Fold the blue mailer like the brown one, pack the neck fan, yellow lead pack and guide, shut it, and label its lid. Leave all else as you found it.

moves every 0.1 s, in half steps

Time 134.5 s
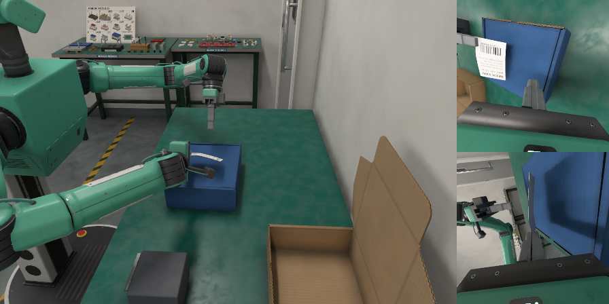C532 R467632461509538592496592462000e397599345 L480632501495587450508550586000e435618599

R487548500513500498500 L517522409e536500428
R485544500516500497500 L515524402
R487532500515500499500 L514524404
R493518502511500499500 L511534420
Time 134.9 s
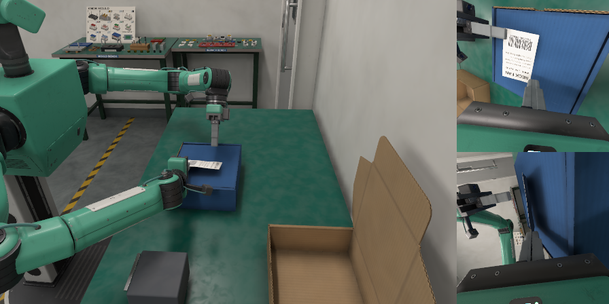C532 R464642460509528596497596472000e394610344 L484638479495587450508550586000e443619583

L506542441
L501544471
L496536492
R497498501 L495520503
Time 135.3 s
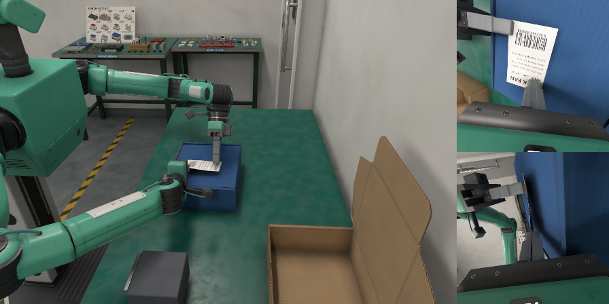C532 R464643461509526596497597474000e394612344 L485647470495587450508550586000e444623577

hold
L497508503
hold
R497498501500500500514
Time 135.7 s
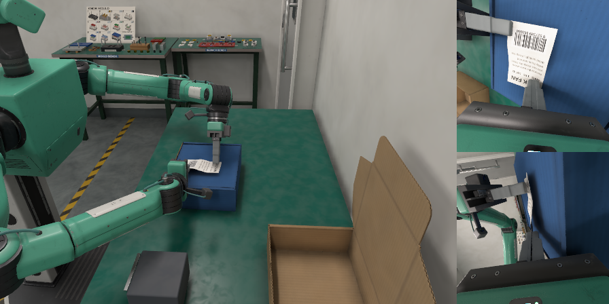C532 R464643461509526596497596474000e394612344 L485647470496586450508551586000e443624577

hold
hold
hold
R498498499
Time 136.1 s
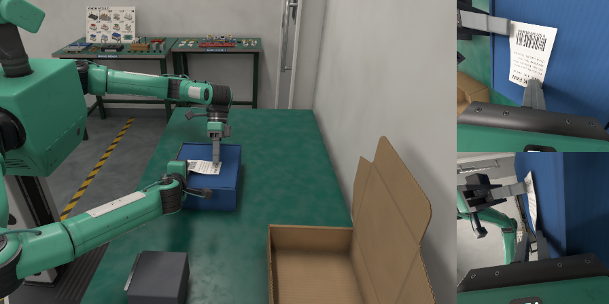C532 R464643461509526596497597474014e394612344 L485647470496586450508551586000e443624577

R495494488
R495488471500500500503 L497504503
R497470438e466482476 L495494503
R504454417500500500525e459470472 L487482500
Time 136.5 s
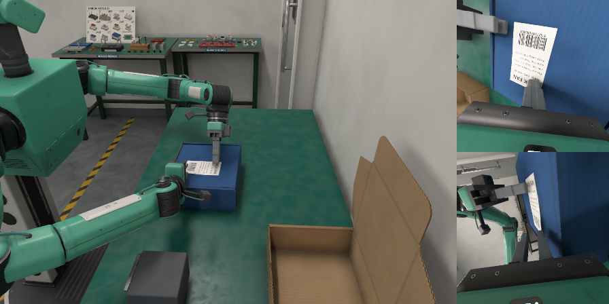C532 R464641454509526596497597474017e389610341 L485646470495586450508550586000e444623577

R510446417 L462482479
R513446428500498500513 L443490461
R511456445 L455510469
R508470461 L480522491e499506497
